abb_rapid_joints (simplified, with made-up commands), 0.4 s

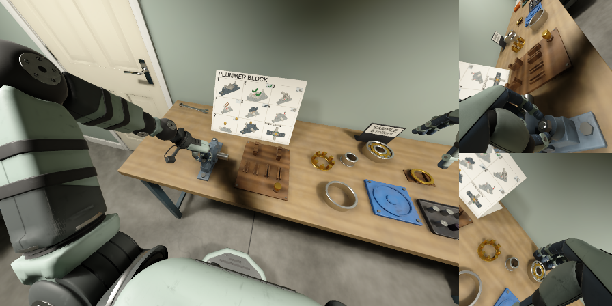R joints 169 58 47 103 80 -19 -52, 449 -356 343, 0 0 -100, 100 0 0, 81, tips 13 -10 103, 18 89 104, 3 90 105, -11 90 102. L joints 143 26 -6 115 -22 -20 -77, 454 210 87, -1 -1 -100, -43 90 0, 8, tips 8 -25 103, 15 -54 104, 6 -37 53, -8 -35 48. Torso joints 721. Base. Head 14 52. Camera 127 18 598, 60 15 -79, 25 -97 0
T_ROB_R: MoveAbsJ [169.3,58.1,46.6,102.7,79.7,-19.0,-51.9], v10, fine, tool0;
T_ROB_R: g_MoveTo 80.6;
T_ROB_R: Set_thumb [12.5,-10.4,103.3];
T_ROB_R: Set_index [17.8,89.0,104.3];
T_ROB_R: Set_middle [3.3,89.6,105.3];
T_ROB_R: Set_ring [-10.6,89.9,102.2];
T_ROB_L: MoveAbsJ [143.1,26.0,-5.7,114.6,-21.8,-19.8,-77.3], v10, fine, tool0;
T_ROB_L: g_MoveTo 8.2;
T_ROB_L: Set_thumb [8.3,-25.0,103.4];
T_ROB_L: Set_index [15.1,-54.2,104.0];
T_ROB_L: Set_middle [5.5,-37.5,53.0];
T_ROB_L: Set_ring [-8.4,-34.8,48.1];
Set_torso [721.3];
Set_base [0.0,0.0,0.0];
Set_head [14.2,51.7];

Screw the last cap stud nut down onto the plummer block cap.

T_ROB_R: MoveAbsJ [169.3,58.2,46.6,102.6,79.7,-19.0,-52.0], v10, fine, tool0;
T_ROB_L: MoveAbsJ [147.5,23.0,-3.8,126.7,-11.4,6.1,-49.7], v150, fine, tool0;
T_ROB_L: g_MoveTo 11.9;
T_ROB_L: Set_thumb [11.1,-21.7,104.0];
T_ROB_L: Set_index [14.2,-55.4,105.0];
T_ROB_L: Set_middle [5.5,-37.5,58.0];
T_ROB_L: Set_ring [-8.4,-33.8,53.1];
Set_base [0.1,0.0,0.0];
